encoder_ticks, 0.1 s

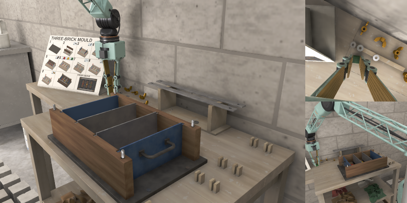R joints -24 61 65 0 54 11, 942 398 34, 0 0 -100, 22 -98 0, 24. Torso joints 159. Base. Camera 164 -610 448, 68 65 -35, 69 -73 -2
1780,2741,2789,2048,2664,2171,24,159,0,0,2048

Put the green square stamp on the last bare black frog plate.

1780,2737,2789,2048,2667,2171,16,159,0,0,2048
